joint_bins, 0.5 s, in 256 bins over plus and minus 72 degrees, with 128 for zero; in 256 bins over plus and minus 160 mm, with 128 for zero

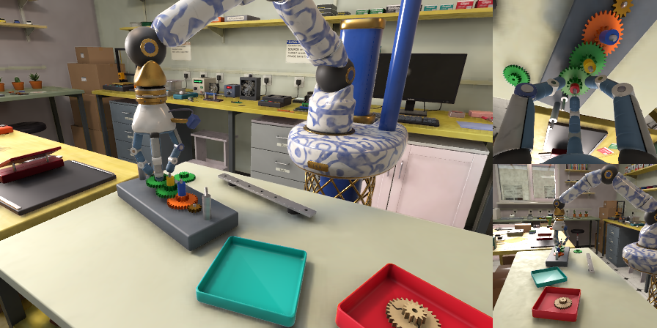R joints 15 45 -10 80 9 56 -17, 572 -198 87, 0 0 -100, 99 -16 0, 35, tips 0 -25 147, 23 13 147, -21 12 146. Torso joints 567. Camera 945 296 327, -77 -53 -36, -57 82 1

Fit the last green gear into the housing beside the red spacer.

128 126 128 127 128 131 128 67 128 128 128 126 127 128 128 128 128 128
